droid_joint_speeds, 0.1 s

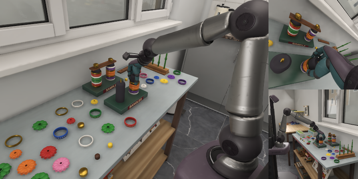R joints 0 18 9 100 -26 29 35, 589 57 107, 0 0 -100, 99 -14 0, 48, tips 16 14 124, 21 75 125, 4 79 126, -12 72 121, -27 73 110. Torso joints 467. Base. Camera -56 505 536, 69 -49 -53, -54 -84 8

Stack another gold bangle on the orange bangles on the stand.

[0.00, 0.00, 0.00, 0.00, 0.00, 0.00, 0.00, 0.41, 0.001, -0.024, 0.000, 0.000, 0.033, 0.000, 0.000, 0.022, 0.000, 0.000, 0.021, 0.000, 0.000, 0.021, 0.000, 0.000, 0.000, 0.000, 0.00]
